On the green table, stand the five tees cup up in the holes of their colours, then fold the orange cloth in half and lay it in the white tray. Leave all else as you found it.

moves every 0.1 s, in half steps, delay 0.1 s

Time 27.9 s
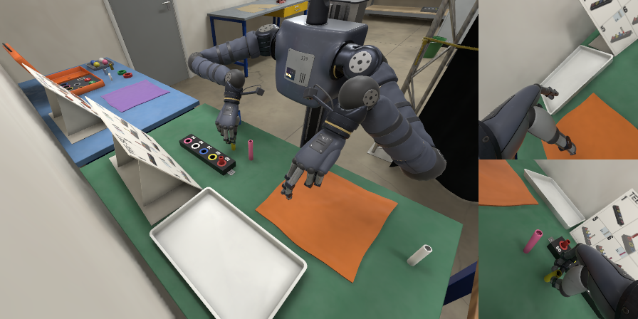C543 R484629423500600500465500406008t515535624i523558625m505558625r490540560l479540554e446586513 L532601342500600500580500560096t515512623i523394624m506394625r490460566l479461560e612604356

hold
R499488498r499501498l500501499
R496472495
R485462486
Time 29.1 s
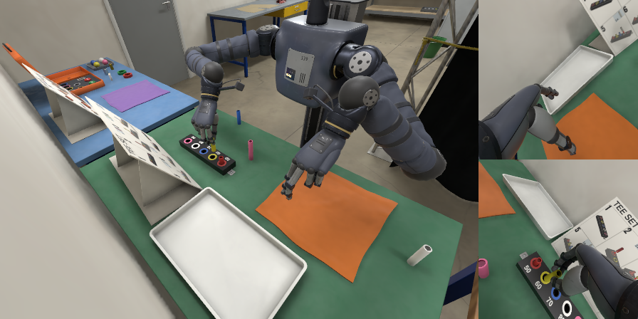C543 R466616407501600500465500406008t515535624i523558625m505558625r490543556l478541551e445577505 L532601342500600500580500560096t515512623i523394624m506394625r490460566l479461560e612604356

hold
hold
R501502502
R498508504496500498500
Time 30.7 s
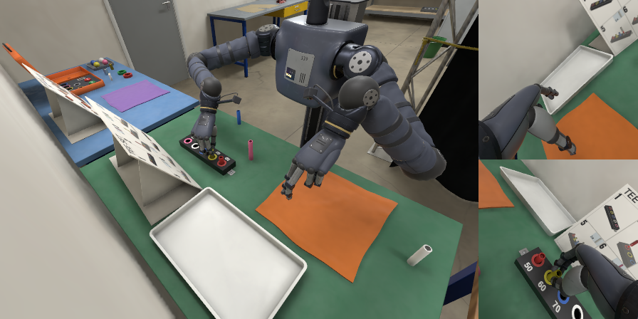C543 R465628406502600497465498406008t515535624i523557625m505558625r490543556l478541551e446584507 L532601342500600500580500560096t515512623i523394624m506394625r490460566l479461560e612604356

Rt500508497i499495498m500496498 L490502516500502500500t500492501i500511501m500508500e502490496
R500498500t500501500i500499500m500499500 L478504533500504500500t500488501i500515501m500512500e502480490
R500496500t500499500i500502500m500502500 L470504548500506500500t500488501i501513500m500512500e494474487
Rt500498500i500503500m500503500 L462506560500508500500t500488500i501511500m500512500e474488488
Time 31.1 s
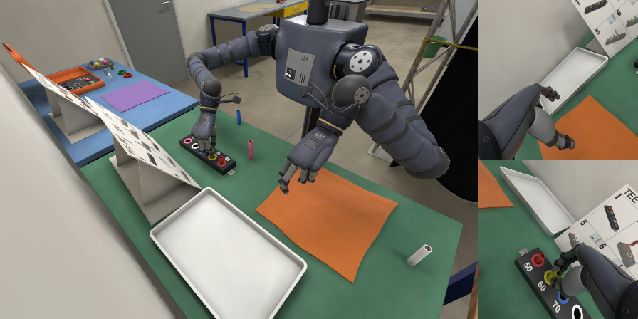C543 R465627406502600497465498406010t514533624i523558625m505558625r490543556l478541551e446584507 L529601347500600500581500559082t515503624i523407625m506403625r490460566l479461560e613602355

R501496502t500497500i500504500m500504500 L454508572500510500500t500487500i500512500m500512500e455494489
R500494500t500492500i500509500m500509500r500499502l500499501 L447510582500512500500t500488500i500511500m500512500e443498489
R499480498t501484500i500516500m500516500r500496503l501497503 L445508586501516502500t500490500i500505500m500510500e435496490
R496464495t501487500i500514500m501514500r500499505l500498505 L445508589501518502500t500496500i500503500m500505500e428498494
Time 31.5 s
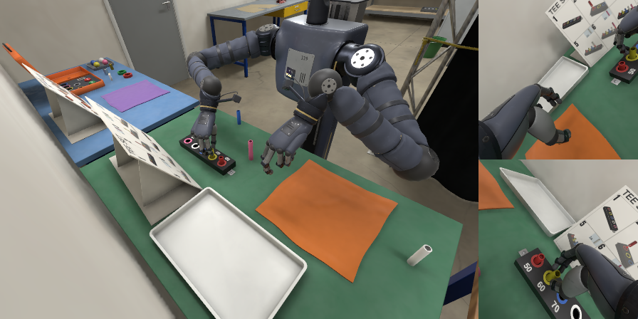C543 R465626406502600497465498406023t514528624i523565625m505566625r490542557l478541552e446584507 L518603364501600500586500551054t515488624i524421625m506418625r490460566l479461560e603600352

R487450485503504500500r500499503l500499503 L445510589500518500500t500497500m500503500e425496497
R476442473503512500500r500501505l500500502 L445510589500518500500i500503500m500502500e422494502
R466440461501522502500l501500502 L445510589501520502500t500491499i500506499m500506499r500500498l500499498e419504510
R460442455503530503500 L448510589501522502500t500498500i500501500m500502500r500500499l500499500e417508517
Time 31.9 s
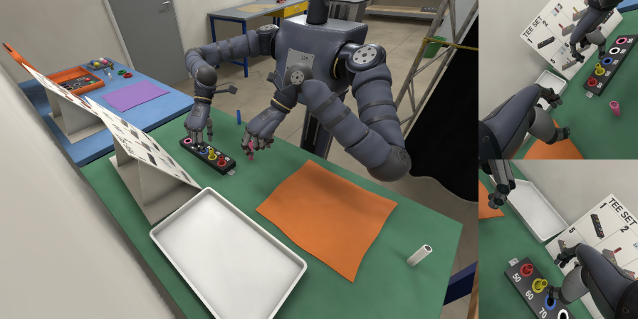C543 R461614402502600498459499409045t515517624i523577625m506577625r490541562l478539556e445578503 L506606383501600500592500539046t515484624i524424625m506423625r490460566l479461560e586599352

R460448455504530502500r500500502 L453510592501522502500t500501500i500498500m501499500r500500501e424496516
R464456459501524502500l500500502 L461510595501520502500r500500501l500500501e427490519
R472466468501516502500 L470510599500520500500m500498500
R479478479501510502500r500499501l500500502 L478510602500522500500
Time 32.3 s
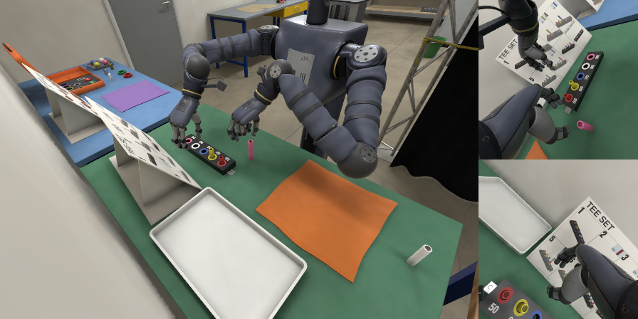C543 R452604392501600500442500419046t515517624i523577625m506577625r490541565l479539558e448570492 L496608404500600500597500523045t515483624i524423625m507423625r490460566l479461560e568599356

R488488489 L485508604501522502500e435484526
L491510604501520502500e436478527
L495510603500520500500e432498544
L496510605500520500500e432502552
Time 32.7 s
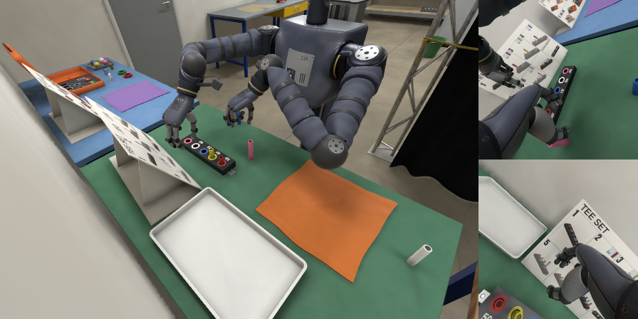C543 R450602390500600500439500420046t515517624i523577625m506577625r490540566l479539559e449568488 L493610427500600499600500507045t515483624i524423625m506423625r490460566l479461560e552597362

L493510604501518502500e433474545
L493508604501516502500e432444538
L495510600502514499500e435436541
L494510596502512499500e440458556
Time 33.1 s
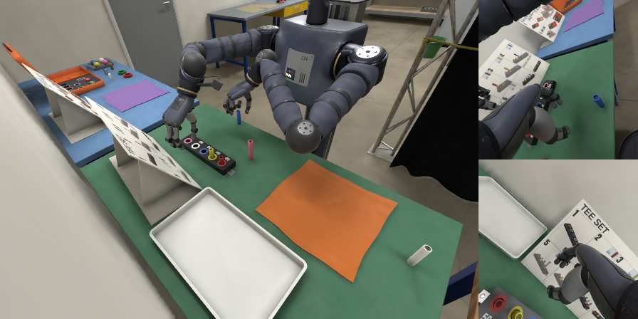C543 R450602390500600500440500420046t515517624i523577625m506577625r490540566l479539559e449568488 L491613451500600499600500494046t515483624i524423625m506423625r490460566l479461560e537591373

L495512585501510502500e452488558
L497514569501508502500e464488547
L498518547500506500500e476474527
L498520525e487472509
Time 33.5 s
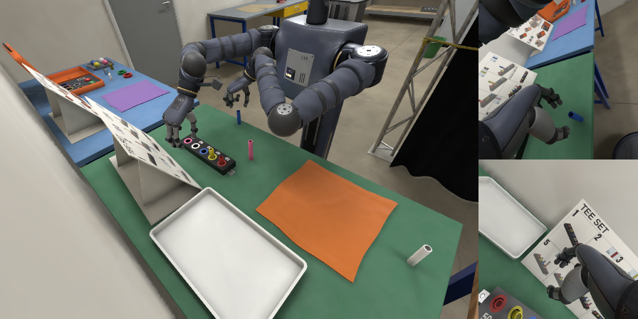C543 R450602390500600500440500420046t515517624i523577625m506577625r490540566l479539559e449568488 L490616468500600499599500487046t515483624i524423625m506423625r490460566l479461560e525585385

L499514511e494484502
hold
hold
hold
L502512499t500491500i500508500m500508500
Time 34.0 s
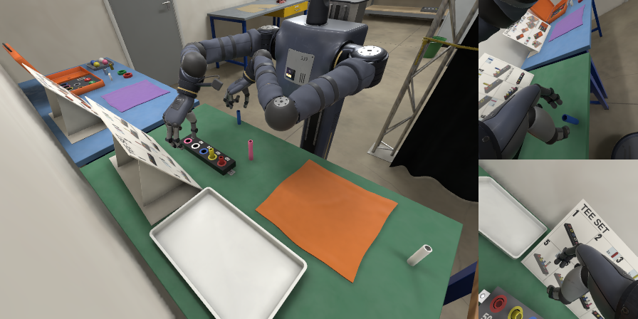C543 R450602390500600500440500420046t515517624i523577625m506577625r490540566l479539559e449568488 L490618470500600499599500486046t515483624i524423625m506423625r490460566l479461560e523581387

L502526499t500488500i500512500m500512500
L502530499t500488500i500512500m500512500
L502528499t500489500i500512500m500512500
L500524500t500495500i500503500m500502500
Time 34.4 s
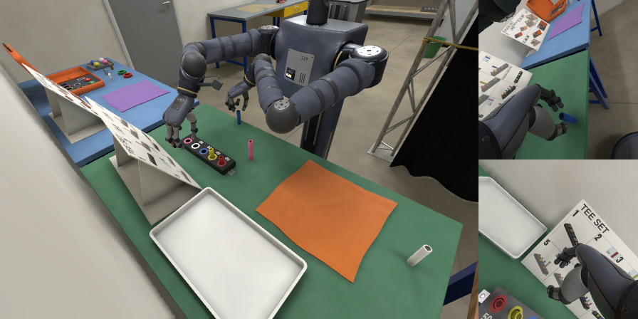C543 R450602390500600500440500420046t515517624i523577625m506577625r490540566l479539559e449568488 L490623470500600499599500486024t515473624i524434625m506433625r490460566l479461560e524583386

L500516500t500496499i499503499m500503499r500500499l500500499
L500508500t500498500i500504500m500504500r500500501
Lt500497499i500502499m500502499r500500499
Lt501490497i499504499m500504498r500500498l501500498
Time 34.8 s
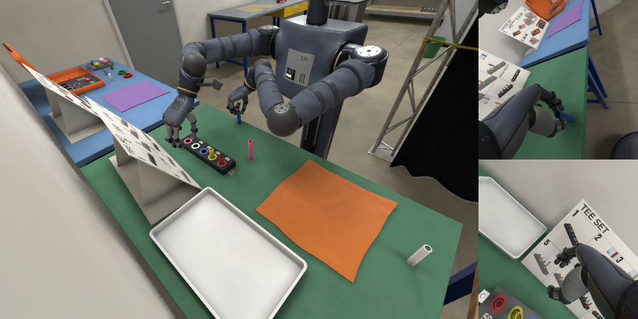C543 R450602390500600500440500420046t515517624i523577625m506577625r490540566l479539559e449568488 L490626470500600499599500486012t515467624i523440625m506439625r490460566l478461559e525585386

Lt501487495i499504498m500505497r500500497l501500497
Lr500500497
Lt500490497i499506498m500506498r500500497l501500498
Lr500500497l501499498
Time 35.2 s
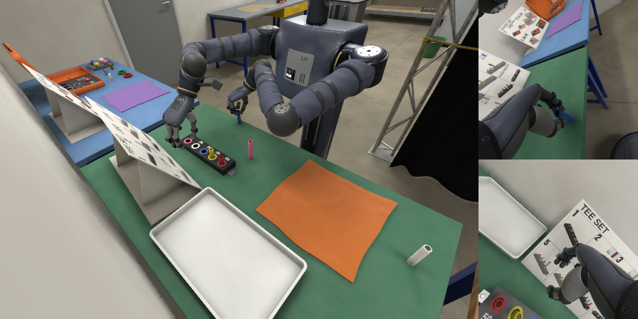C543 R450602390500600500440500420046t515517624i523577625m506577625r490540566l479539559e449568488 L490626470500600499599500486009t516464623i523441625m506439625r490460563l479461557e525585386

Lr500500497l500500498
Li499505499r500500497l500500498
hold
R500498503 L500496500r500499497l500499498
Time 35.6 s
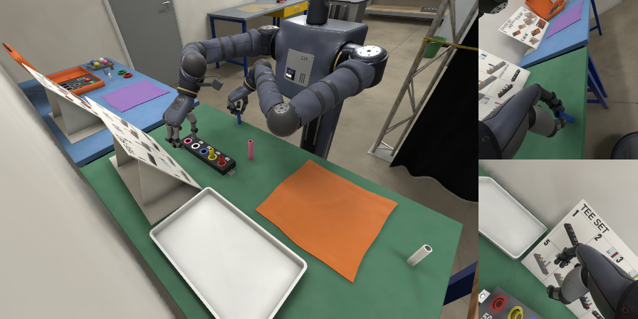C543 R450602390500600500440500420046t515517624i523577625m506577625r490540566l479539559e449568488 L490626470500600499599500486009t516464623i523442625m506440625r490460560l479460554e525585386

R496494517500502500500 L499482496
R491486532500504500500 L494468490
R487480549500506500500 L479464470r500499499l500499499
R483476563500506500500 L466466450e523474456
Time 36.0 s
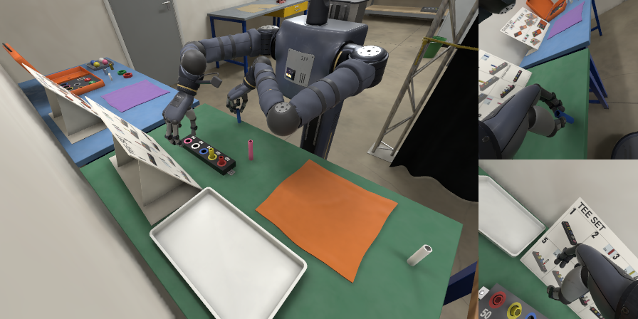C543 R449600394500600500438500421046t515517624i523577625m506577625r490540566l479539559e448568491 L490623469500600499599500486009t516464623i523442625m506440625r490459557l479459552e525584385

R480470577500510500500 L455474431e533478447
R478466586500512500500 L447480419r499498499e540486443
R476466591502514499500 L445484413m499506497e543490446
R474464592502514499500 L445486413t500487496i499506498m499507497e540490454
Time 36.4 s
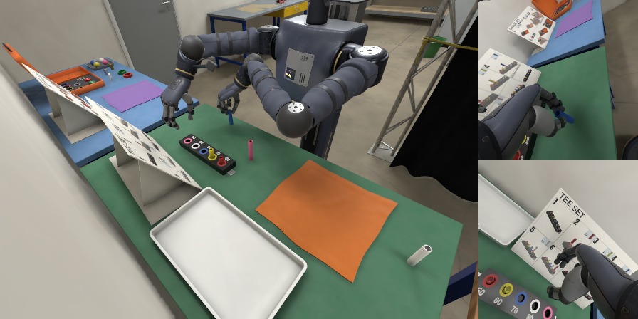C543 R445594410500600499433499426046t515517624i523577625m506577625r490540566l479539560e444565506 L480617454500600499599500486009t516464623i523442625m506440625r490458556l478458551e531579375

R474464592502514499500 L443488411t501485495i499507497m500508496
R476466588503512500500 L443486411
R480470577501510502500 L445488413t501484494i499508497m500510496
R483476563500508500500 L446490417
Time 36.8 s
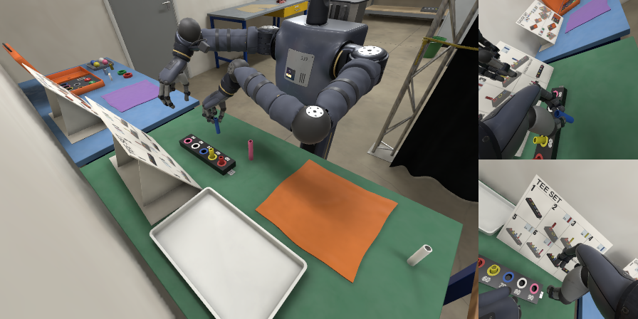C543 R439586430500600500425499433046t515517624i523577625m506577625r490540566l479539560e444563523 L467614435500600499599500486008t515464623i523442625m506440624r490457556l478458551e539577366

R489482547 L452496428501500502500
R491486535502502499500 L461504441
R495492518 L476516460e505500496
L489520478e502502499
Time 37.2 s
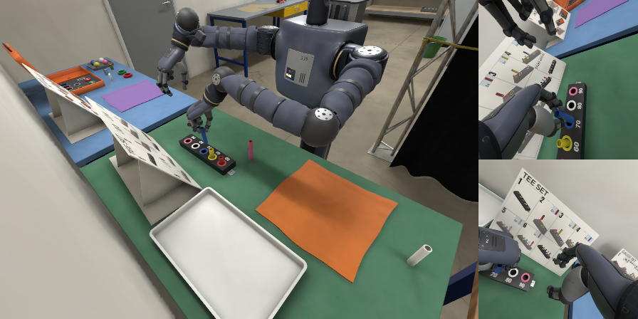C543 R436582442500600499423499436046t515517624i523577625m506577625r490540566l479539560e445562533 L457613418500600500599500486007t515464623i524443624m506440625r490457556l478458551e543578364

L495514491t500487496i499506498m500508497
L499506498t500490497i499504499m500507498
L500500500m500507497
hold
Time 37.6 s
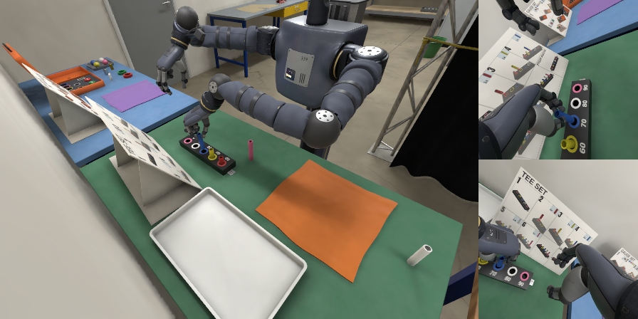C543 R436582442500600500423500436046t515517624i523577625m506577625r490540566l479539560e445562533 L455616415500600500599500486008t515464624i524442625m506440625r490457556l478458551e543578363

L501500502
L503508500498500504500
L506514498499500508500
L504518499
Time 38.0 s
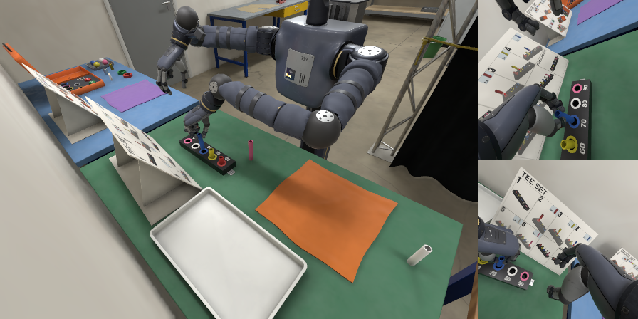C543 R436582442500600500423500436046t515517624i523577625m506577625r490540566l479539560e445562533 L455617415498600499599502486008t515464624i524442625m506440625r490457556l478458551e544579363

L502518499
L500520500
L500522500
L500520500
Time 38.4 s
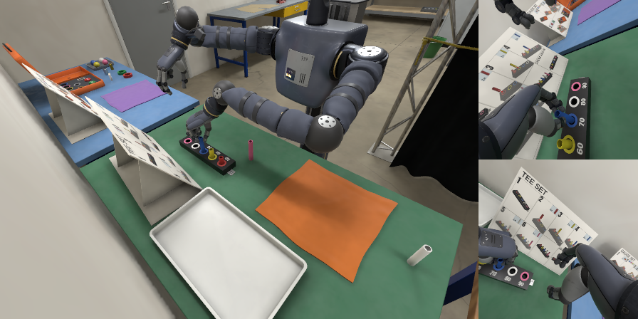C543 R436582442500600500423500436046t515517624i523577625m506577625r490540566l479539560e445562533 L456621415496600500599504486008t515465624i524442625m506440625r490457556l478458551e545582362

L500514500
L501510502
L501506502
hold
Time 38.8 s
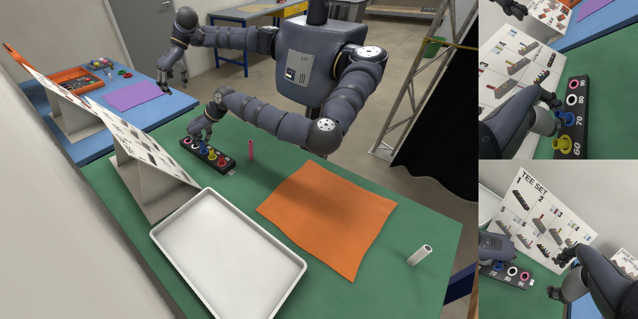C543 R436582442500600500423500436046t515517624i523577625m506577625r490540566l479539560e445562533 L456624415496600500599504486008t515465624i524442625m506440625r490457556l478458551e546584363

hold
Lt500492498i499503499m499505498
L500498500t500497499i500501499m500502499
Lt500501500i500499500m500499500
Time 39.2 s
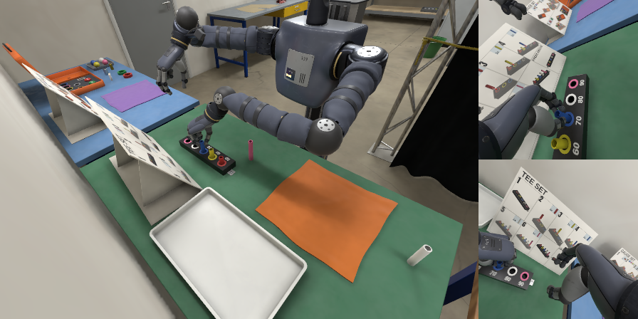C543 R436582442500600500423500436046t515517624i523577625m506577625r490540566l479539560e445562533 L456625415496600500599504486008t515465624i523442625m506440625r490457556l478458551e546584363

L500496500t500502500i500498500m501498500
L500496500t500503500i500497500m500497500
L500494500t500504500i500496500m500496500
L500482500t500512500i500487500m500488500r500502504l500501502
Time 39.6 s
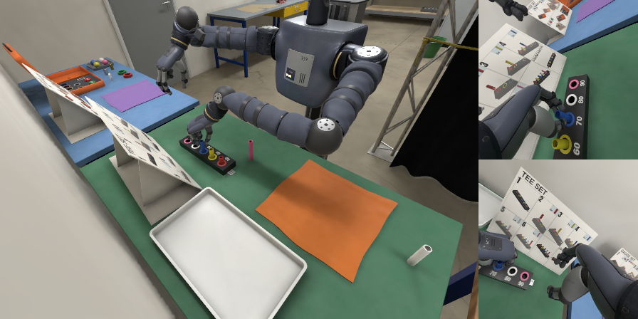C543 R436582442500600500423500436046t515517624i523577625m506577625r490540566l479539560e445562533 L456624415496600500599504486014t515468624i524440625m507437625r490457556l478458551e546584363

L500470500t500515500i500484501m500486500r500501503l501502505
L501458502r500502507l500501504
L501450502r500500504
L500452500r500500504l500500502
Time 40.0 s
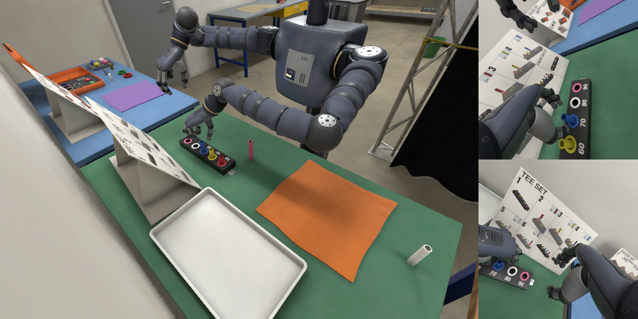C543 R436582442500600500423500436046t515517624i523577625m506577625r490540566l479539560e445562533 L456617415496600500599504486044t515482624i524424626m506423625r490459561l478460555e545581362

L502462499r500500502
L500478500r500500502
Lr500500502l500500502
hold
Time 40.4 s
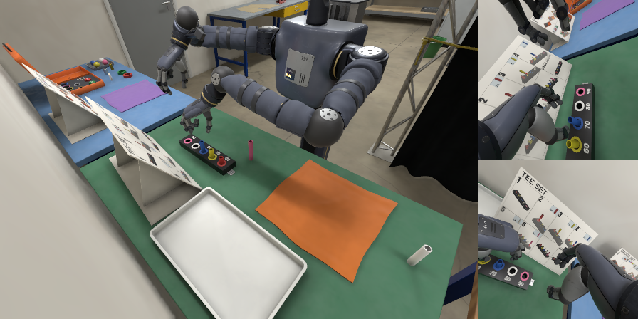C543 R436582442500600500423500436046t515517624i523577625m506577625r490540566l479539560e445562533 L456610415496600500599504486046t515484624i524423626m506422625r490459564l478460557e544577362

Lr500501501l501500501
L502500499l501500501 B500500501
B502500511
Ll500501501 B505500528
B507500543
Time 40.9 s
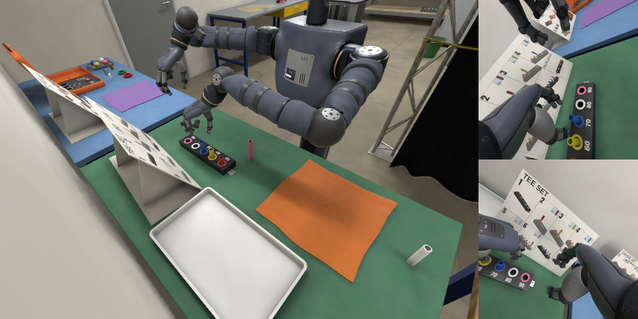C543 R437582439500600499424500435046t515517624i523577625m506577625r490540566l479539560e444562532 L457610413496600499599504488046t515484624i524423626m506422625r490460566l479460559e545577362

R501502492 L502502493 B508500548
B507500542
B504500526
R500498507 L499498506
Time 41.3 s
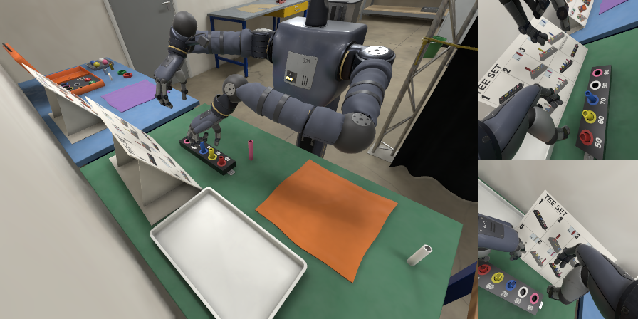C543 R441582418500600500434500425046t515517624i523577625m506577625r490540566l479539560e437562512 L465610394496600499600504501046t515484624i524423626m506422625r490460566l478461560e560577357

L498498508
R499498506
L499500498
Le502494499
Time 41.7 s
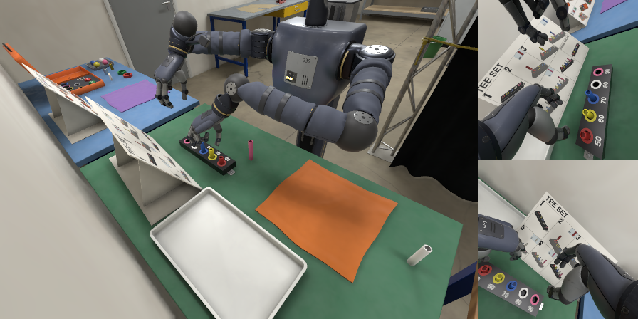C543 R441582419500600500434500425046t515517624i523577625m506577625r490540566l479539560e436562510 L465610395496600499600504502046t515484624i524423626m506422625r490460566l478461560e561577357

hold
hold
hold
hold
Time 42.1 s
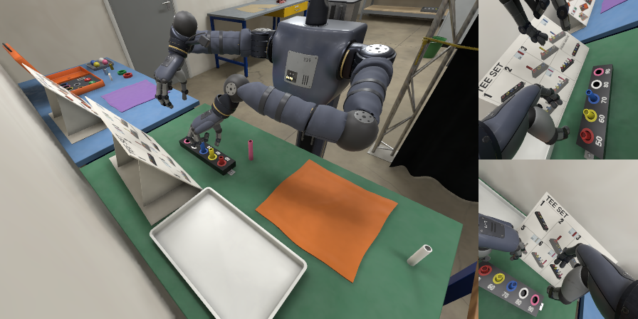C543 R441582419500600500434500425046t515517624i523577625m506577625r490540566l479539560e436561510 L465610395496600499600504502046t515484624i524423626m506422625r490460566l478461560e561576357

hold
L517500489500498500500
L534500479500496500500
L551500468500494500500
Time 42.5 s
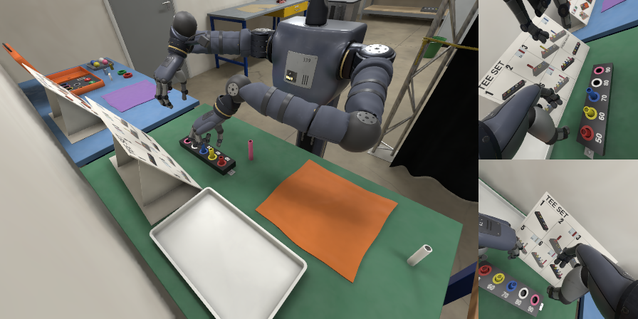C543 R441582419500600500434500425046t515517624i523577625m506577625r490540566l479539560e436561510 L467610393496600499600504503046t515484624i524423626m506422625r490460566l478461560e562576356

L565500457500492500500
L576502447502490499500
L585502444502486499500
L590502441502484499500e602492478
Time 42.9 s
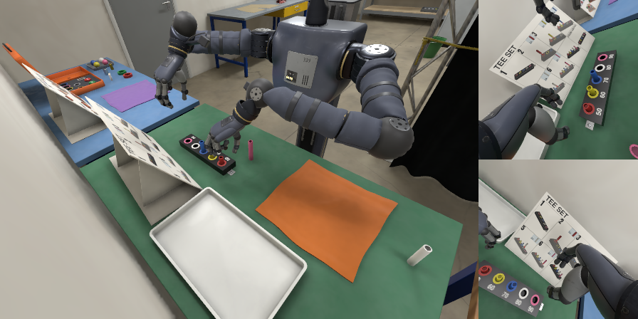C543 R441582418500600500434500425046t515517624i523577625m506577625r490540566l479539560e436561510 L482610383496600499599504510046t515484624i524423626m506422625r490460566l478461560e577577350

L590500441501484497500
L590500441501482497500
L590502441501480497500
L589502439499480498500
